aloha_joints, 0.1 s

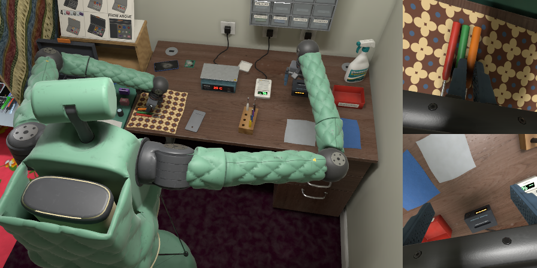R joints 45 71 -37 95 77 -100 28, 724 -649 430, 0 0 -100, 21 98 0, 110. L joints 80 26 -111 103 71 -92 -8, 680 85 193, 0 42 -91, 100 0 1, 11. Torso joints 697. Base. Camera -483 -491 1673, 57 15 -81, 19 -98 -5
[1.404, 0.455, -1.930, 1.789, 1.235, -1.614, -0.140, 0.10, 0.793, 1.244, -0.651, 1.655, 1.351, -1.746, 0.493, 1.00, 0.697, 0.000, 0.000, 0.000]

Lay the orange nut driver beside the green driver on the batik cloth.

[1.405, 0.455, -1.930, 1.789, 1.236, -1.616, -0.141, 0.21, 0.793, 1.244, -0.651, 1.655, 1.351, -1.746, 0.493, 1.00, 0.697, 0.000, 0.000, 0.000]
